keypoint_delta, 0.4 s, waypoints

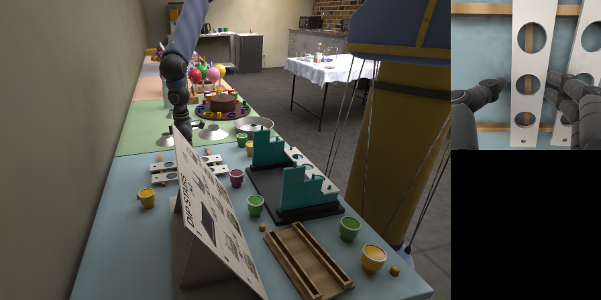R -169 518 882, 1 100 -1, 23 -1 -97, 61, tips 0 -42 177, 15 41 178, -15 41 178. Base. Camera 543, -1 47 88, 100 3 0

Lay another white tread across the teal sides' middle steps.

R500502501505500475493501526t500515498i500488498m500488499 B500500500
